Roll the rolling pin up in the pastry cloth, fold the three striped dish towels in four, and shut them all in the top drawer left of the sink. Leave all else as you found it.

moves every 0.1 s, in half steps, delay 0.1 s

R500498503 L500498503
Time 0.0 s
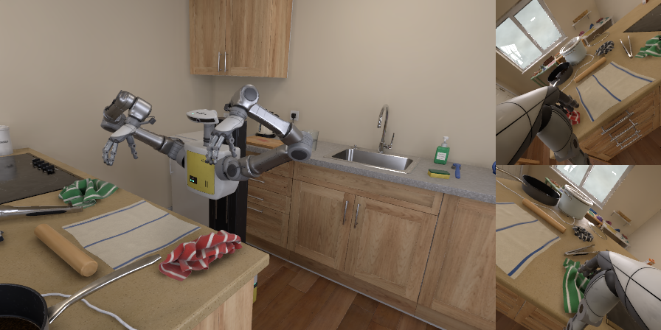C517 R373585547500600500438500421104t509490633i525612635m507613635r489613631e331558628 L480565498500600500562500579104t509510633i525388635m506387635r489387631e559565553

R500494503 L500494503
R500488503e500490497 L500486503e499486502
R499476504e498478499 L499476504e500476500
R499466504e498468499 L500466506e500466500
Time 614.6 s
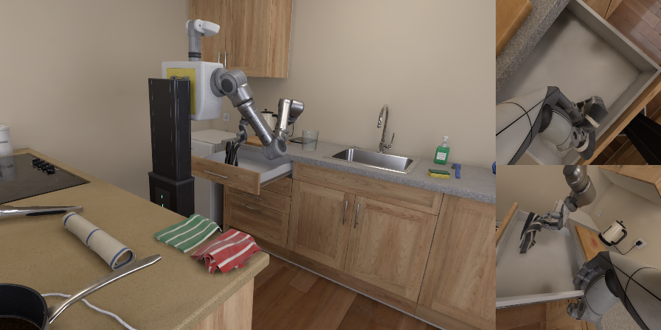C517 R561586699499600500471500596035t514525634i525576635m507576636r489576631e538582611 L484605736436556448457417465000t517458633i525443635m506443635r489448632e440496769

L487500484512516484500t501489496e501476498
L487504484512516484500t501489496e501484498
L491502487512516484500t501489496
L489504488512516484500t501489496
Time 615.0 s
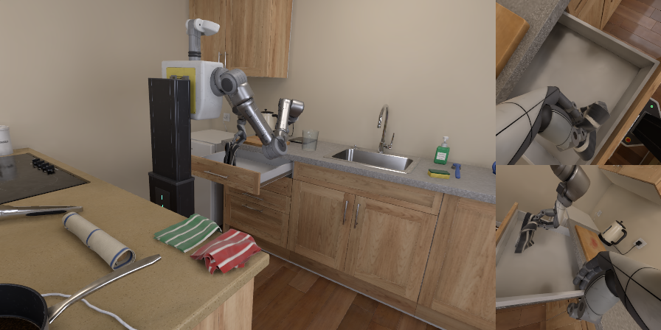C517 R561585699499600500471500596035t514525634i525576635m507576636r489576631e538581611 L482606733437567461443426464000t517458633i525443635m506443635r489448632e439490769

L489504488510516482500t501489496
L489504488509516481500t501489496
L488504490507516480500t501489496
L488506490506516481500t501489496
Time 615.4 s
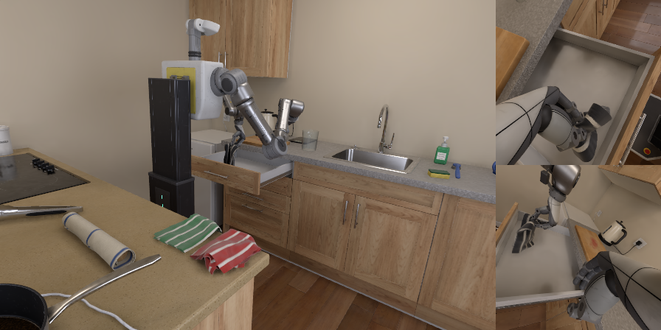C517 R561586699499600500471500596035t514525634i525576635m507576636r489576631e538581611 L481607732443578474429437467000t517458633i525443635m506443635r489448632e437488770

L488508490507516482500t501489496
L491506489507516482500t501489496
L491506489507514482500t501489496
L492504493505510485500t501489497
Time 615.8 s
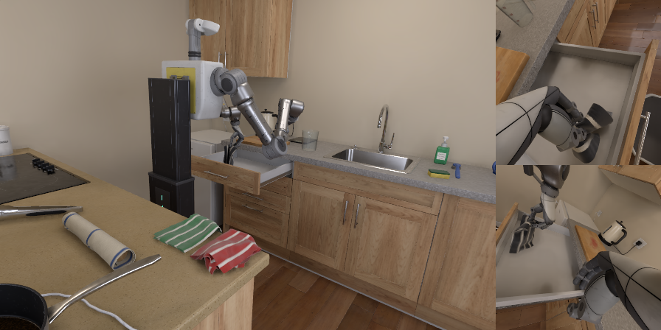C517 R561586699499600500471500596035t514525634i525576635m507576636r489576631e538581611 L480609730451586484418449473000t517458633i525443635m506443635r489448632e432492773

Lt501489497
L496500499t501489496
Lt501489496
Lt501489496
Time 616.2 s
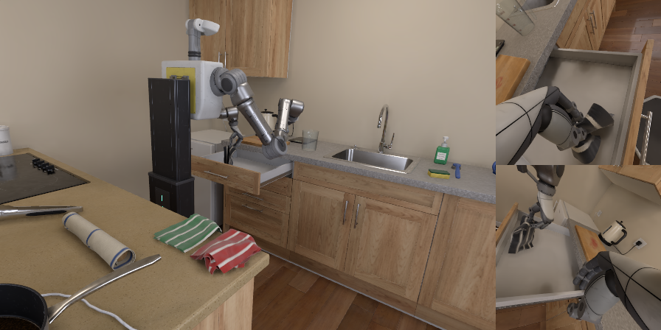C517 R561586699499600500471500596035t514525634i525576635m507576636r489576631e538581611 L479610730455588487415453475000t517458633i525443635m506442635r489448632e428495774

Lt501489496
Lt501489496
Lt501489496
Lt501489496
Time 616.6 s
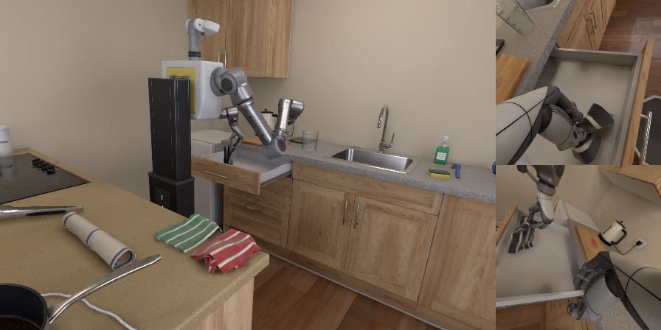C517 R561585699499600500471500596035t514525634i525576635m507576636r489576631e538581611 L479610730455588487415453475000t517458633i525443635m506442635r489448632e428495774

Lt501489496
L498496499500494500500t501489496
L497494500500484500500t501489496
L496492499500476500500t501489496e496498502
L494492498500472500500t501489496
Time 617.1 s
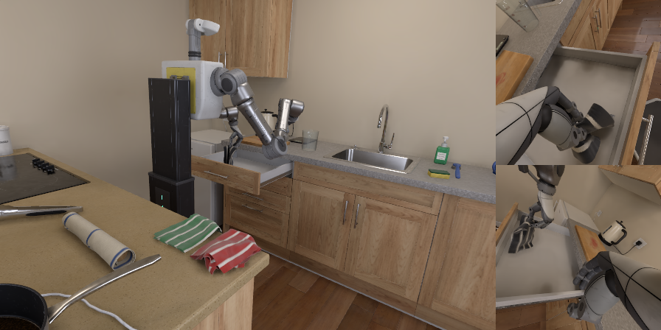C517 R561586699499600500471500596035t514525634i525576635m507576636r489576631e538581611 L479609730456588483417453469000t517458633i525443635m506442635r489448632e427495775

L494492498500472500500t501489496
L493494496500472500500t501489496
L493496496500472500500t501489496
L493498499502472501500t501489496
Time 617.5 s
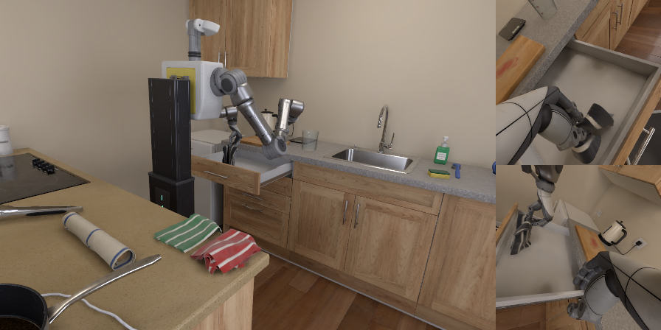C517 R561586699499600500471500596035t514525634i525576635m507576636r489576631e538581611 L479608729461588474426453452000t517458633i525443635m506442635r489448632e425496775

L493498496502472501500t501489496
L494500495501472498500t501489496
L491502495501474498500t501489496
L491502495500474500500t501489496
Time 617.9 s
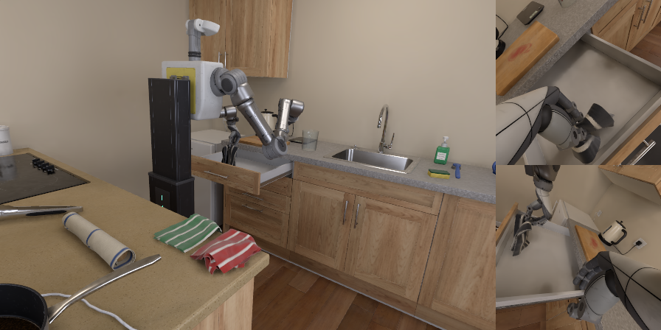C517 R561586699499600500471500596035t514525634i525576635m507576636r489576631e538581611 L478608728467588467438453437000t517458633i525443635m506442635r489448632e423500776

L491504495500472500500t501489496e497514500
L491504495500472500500t501489496e497512500
L492504493500478500500t501489496
Lt501489496
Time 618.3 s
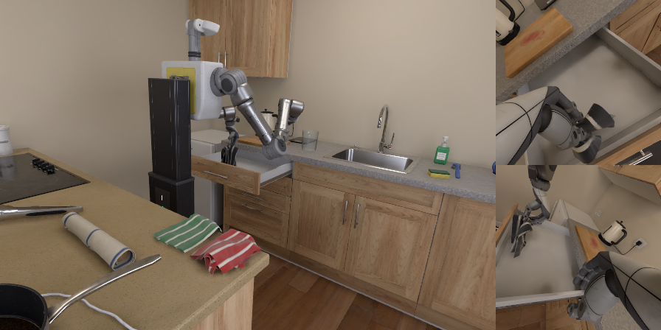C517 R561585699499600500471500596035t514525634i525576635m507576636r489576631e538581611 L477609727474588461451453426000t517458633i525443635m506442635r489448632e421503777

L497500497t501489496
Lt501489496
Lt501489496
Lt501489496
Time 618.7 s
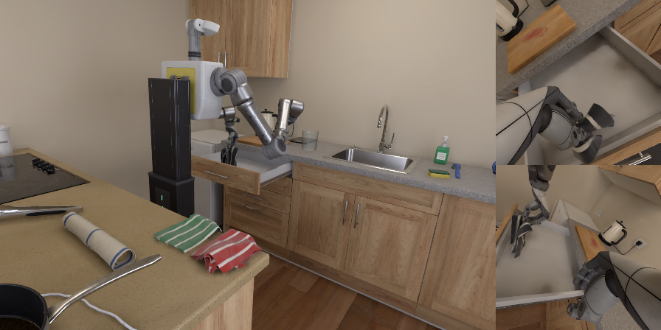C517 R561586699499600500471500596035t514525634i525576635m507576636r489576631e538581611 L477609727475588461453453425000t517458633i525443635m506442635r489448632e421504777

Lt501489496
L497512500t501489496
L499530502497500500500t501489496
L502540504496500502500t501489496
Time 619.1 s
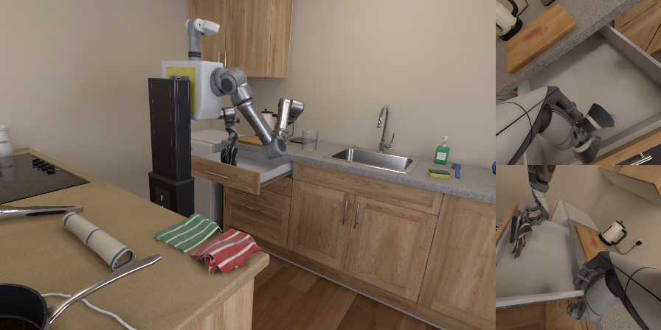C517 R561585699499600500471500596035t514525634i525576635m507576636r489576631e538581611 L477611727475588460453453425000t517458633i525443635m506442635r489448632e421505777

L505540510t501489496
L513534516499502502500t501489496
L516532524t501489496e512512495
L519530527498502499500t501489496e517510493
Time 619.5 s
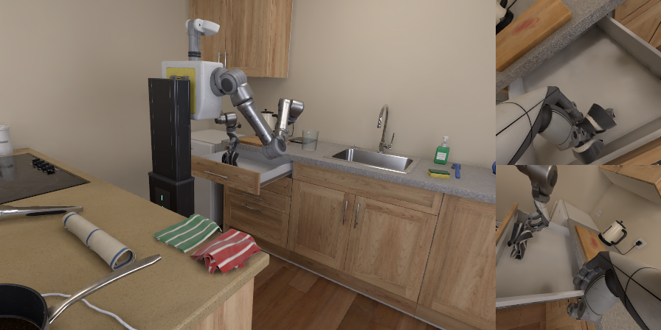C517 R561585699499600500471500596035t514525634i525576635m507576636r489576631e538581611 L479620729473587458453450427000t517458633i525443635m506442635r489448632e422511776

L519528527498502499500t501489496e514512493
L517528526499502502500t501489496
L517528526499502502500t501489496
L519528524497502500500t501489496
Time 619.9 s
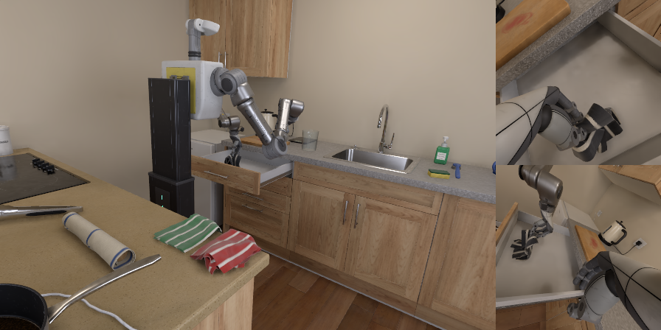C517 R561585699499600500471500596035t514525634i525576635m507576636r489576631e538581611 L483627735471586457453449428000t517458633i525443635m506442635r489448632e425513774

L519526527497502500500t501489496
L519526527500504500500t501489496
L519528527500504500500t501489496
L519528527499502502500t501489496
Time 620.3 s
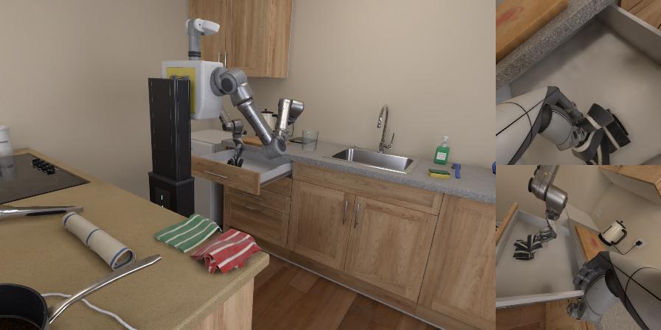C517 R561586699499600500471500596035t514525634i525576635m507576636r489576631e538581611 L488633741469585457451447431000t517458633i525443635m506442635r489448632e428516773

L519526524499502502500t501489496
L519526527499502502500t501489496e523516486
L519526527497502500500t501489496e527518484
L519526527497502500500t501489496
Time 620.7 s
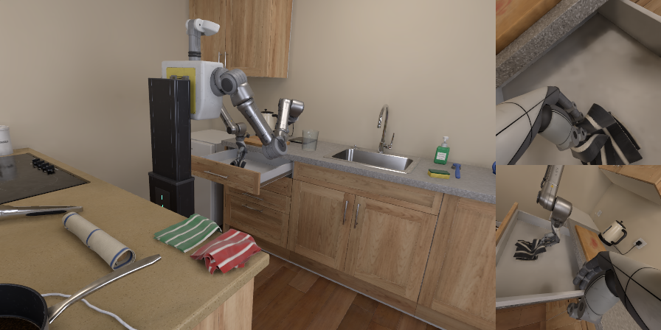C517 R561586699499600500471500596035t514525634i525576635m507576636r489576631e538581611 L492639747467583455451445433000t517458633i525443635m506442635r489448632e433520770

L519526527499502502500t501489496
L519524527499502502500t501489496
L520522528500502500500t501489496
L520520528t501489496
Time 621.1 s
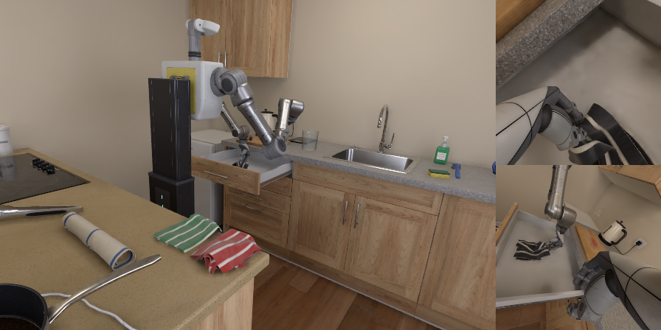C517 R561586699499600500471500596035t514525634i525576635m507576636r489576631e538581611 L497645753465582454451442435000t517458633i525443635m506442635r489448632e437525766

L519520530501502498500t501489496
L522518530t501489496
L521518531t501489496
L516512522t501489496
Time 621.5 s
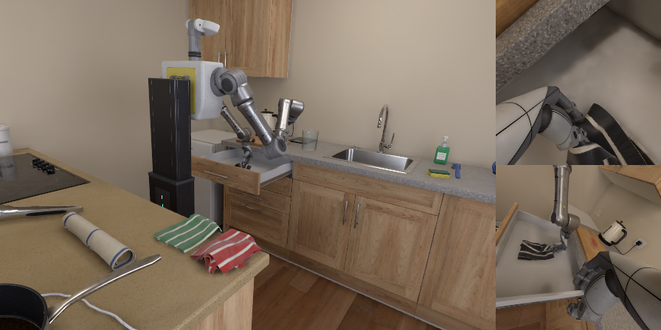C517 R561586699499600500471500596035t514525634i525576635m507576636r489576631e538581611 L502649759465582454450442435000t517458633i525443635m506442635r489448632e440531762

L505504510503502500500t501489496
Lt501489496
Lt501489496
Lt501489496
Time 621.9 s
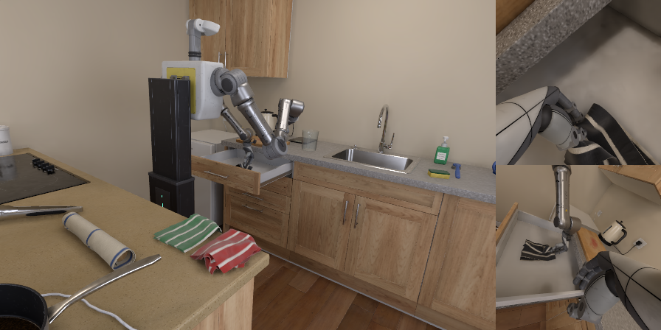C517 R561586699499600500471500596035t514525634i525576635m507576636r489576631e538581611 L504651761464582455450443435000t517458633i525443635m506442635r489448632e442534759

Lt501489496
L499496502t500494498i499504499m500500499r500496500
L500492503t498507500i500491500m500489500r500484501
Lt497519501i500482500m500479500r500475501
Lt496522501i500481500m500484500r500476499
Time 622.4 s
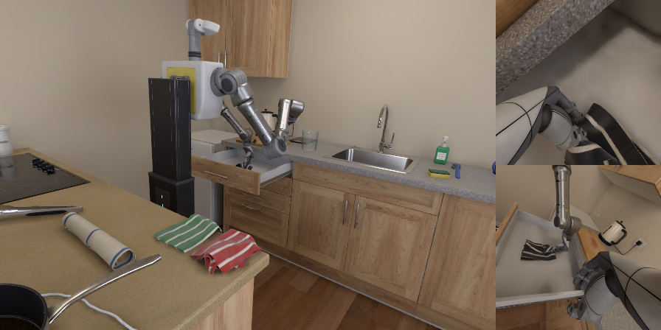C517 R561586699499600500471500596035t514525634i525576635m507576636r489576631e538581611 L504650762464582455450443435002t517459633i525441635m506439635r489442632e442533759

Lt498515500i500484500m500487500
Lt499506500i500492500r500494499
hold
hold
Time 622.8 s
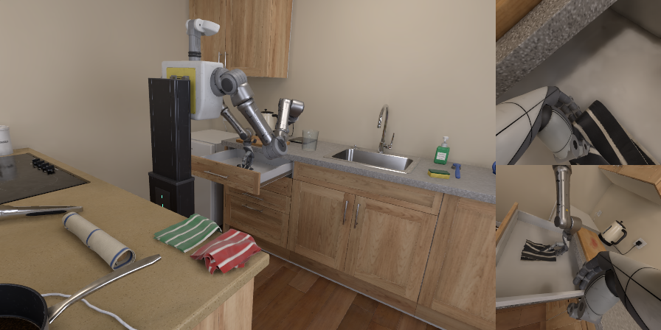C517 R561586699499600500471500596035t514525634i525576635m507576636r489576631e538581611 L504650762465582455450443435044t514480634i525419635m506420635r489418631e442533760

hold
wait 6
L503484508508500494500e503482505
L507470514516500487500e498464517
L503458508517500486500e490452523
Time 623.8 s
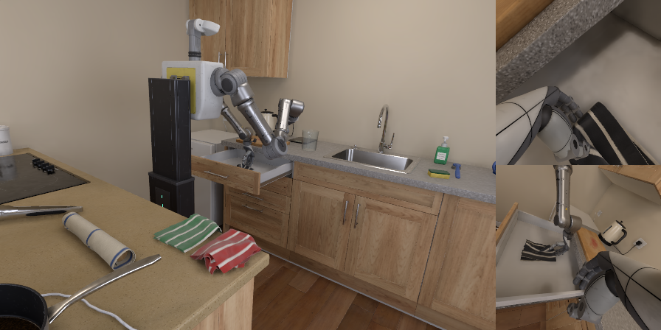C517 R561586699499600500471500596035t514525634i525576635m507576636r489576631e538581611 L505648764467585459448447433045t514480634i525419635m506418635r489418631e442532760

L497454497516500487500e481456526
L492452493512500489500e479462524
L491454492508500491500
L488456490505500494500
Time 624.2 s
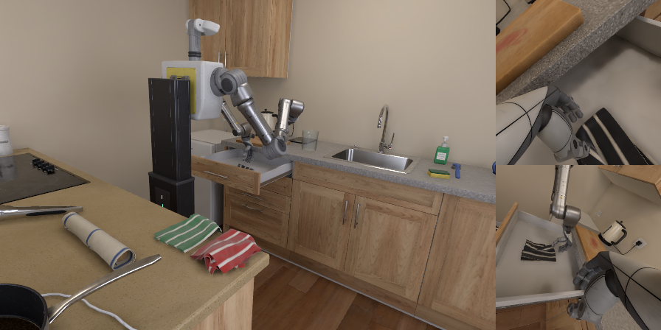C517 R561586699499600500471500596035t514525634i525576635m507576636r489576631e538581611 L506639764475592469444460428045t514480634i525419635m506418635r489418631e439521766

L486458485507500495500
L483460480505500497500
L481460476504500495500
L478462473504500495500
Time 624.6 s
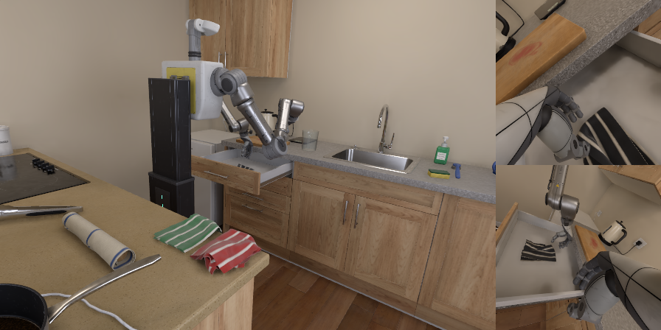C517 R561586699499600500471500596035t514525634i525576635m507576636r489576631e538581611 L503630761479594473442466426045t514480634i525419635m506418635r489418631e433515770

L477466472505500497500e487480509
L484480481
L492492493500500500500
hold
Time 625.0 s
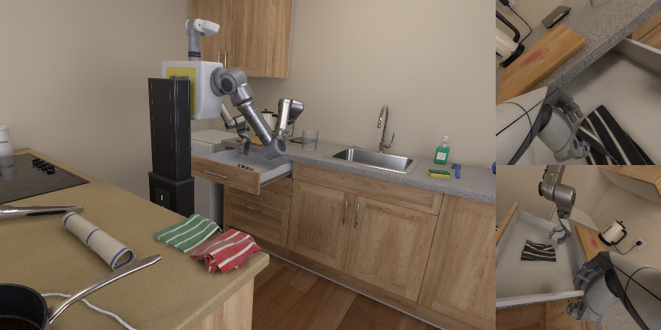C517 R561585699499600500471500596035t514525634i525576635m507576636r489576631e538581611 L500625756481595476441470425045t514480634i525419635m506418635r489418631e429511773

hold
L498500499
hold
L497498497500506500500t499503500i500496500m500497500r500496500
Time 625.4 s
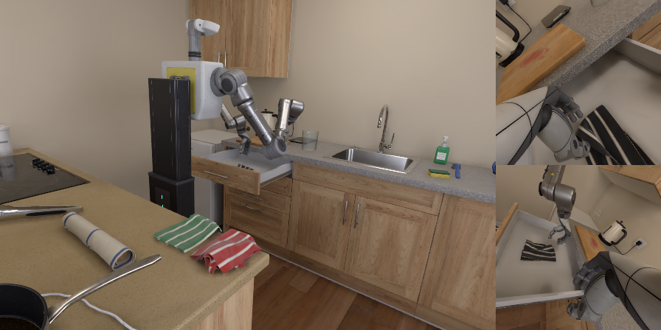C517 R561586699499600500471500596035t514525634i525576635m507576636r489576631e538581611 L500625756481595476442469425045t514480634i525419635m506418635r489418631e429511773

L494498498500518500500t499507500i500493500m500493500r500493500
L491498498500528500500t498510500i500490500m500490500r500490500
L490498496500532500500t498511500i500490500m500489500r500490500
L491498495500532500500t499508500i500492500m500492500r500492500
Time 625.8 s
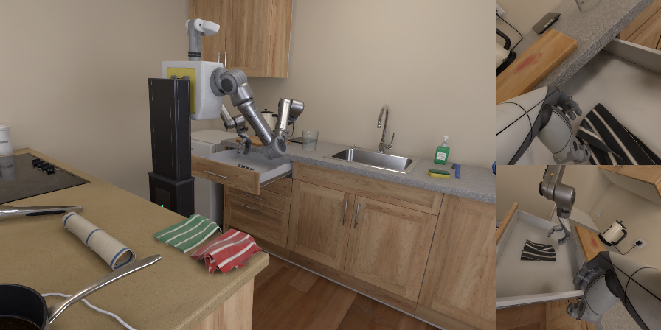C517 R561586699499600500471500596035t514525634i525576635m507576636r489576631e538581611 L499625756477595479431469434062t512488634i525410635m506410635r489409631e429510773

L491500495500530500500e503488500
L491498495500530500500e506486500
L490498494500530500500e503488500
L491498492498530499500e503490500
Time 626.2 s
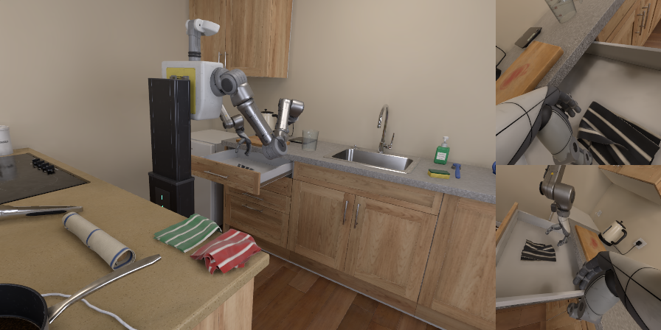C517 R561586699499600500471500596035t514525634i525576635m507576636r489576631e538581611 L497625756473595485418469452074t511494634i525404635m506404635r489403631e429508774

L491498495498530499500
L490500494500530500500
L489498491500530500500
L489498491500530500500
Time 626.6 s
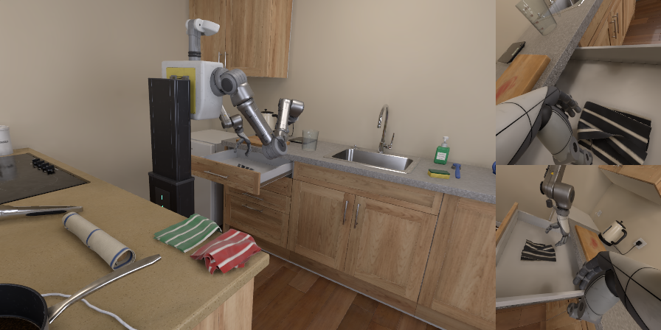C517 R561586699499600500471500596035t514525634i525576635m507576636r489576631e538581611 L496625754470595491409469472074t511494634i525404635m506404635r489403631e429506774

L489498491499530502500
L488502490499530502500e511496496
L488504487499530502500e504502498
L485508484500530503500e508502497
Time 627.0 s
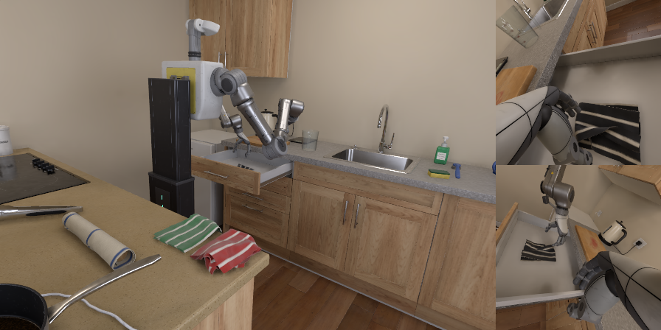C517 R561586699499600500471500596035t514525634i525576635m507576636r489576631e538581611 L494625753469595498405469493074t511494634i525404635m506404635r489403631e430503774

L483508483502530501500e517494493
L484512481500530500500
L486512483499530502500
L485516484500530503500
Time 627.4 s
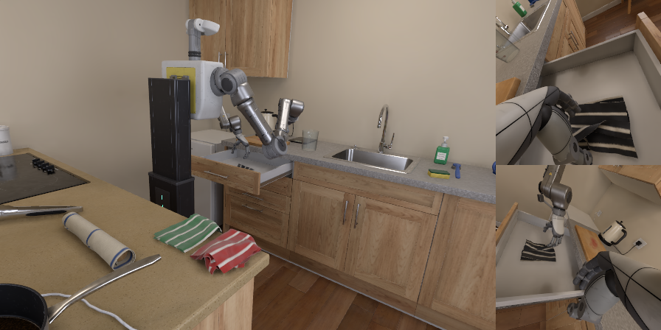C517 R561585699499600500471500596035t514525634i525576635m507576636r489576631e538581611 L491628750468595506407468515074t511494634i525404635m506404635r489403631e431503773

L486516485502530501500
L486518485499530502500
L486520488499530502500
L492522491502528501500
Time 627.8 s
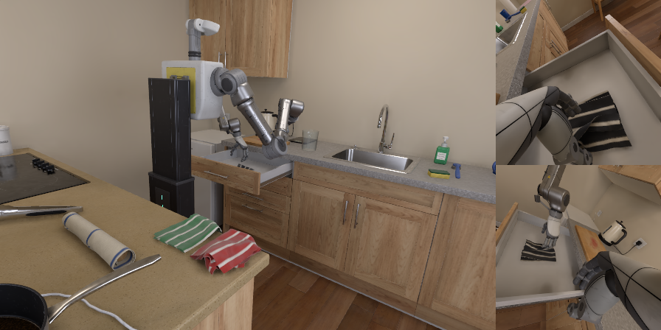C517 R561586699499600500471500596035t514525634i525576635m507576636r489576631e538581611 L488632747469594513413466536074t511494634i525404635m506404635r489403631e436503771

L492528493502526501500
L495536493499524502500
L498548496500522500500
L494554500500516500500
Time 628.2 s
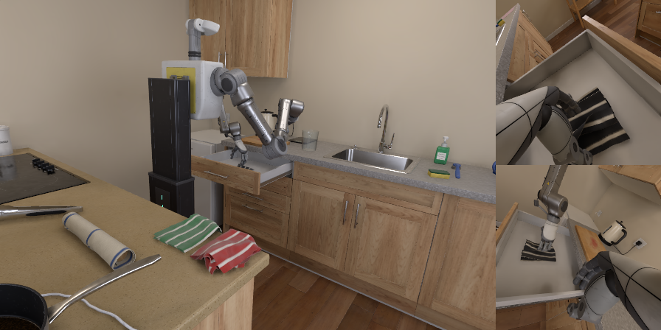C517 R561585699499600500471500596035t514525634i525576635m507576636r489576631e538581611 L487639746471594519422465552074t511494634i525404635m506404635r489403631e441507768

L489554501500512500500
L487540502
L492516501501504498500
hold
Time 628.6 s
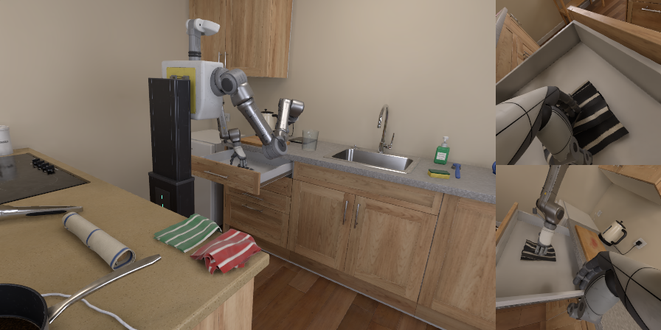C517 R561586699499600500471500596035t514525634i525576635m507576636r489576631e538581611 L486649747472594521426465557074t511494634i525404635m506404635r489403631e443516765

hold
hold
L488500505
L477500512
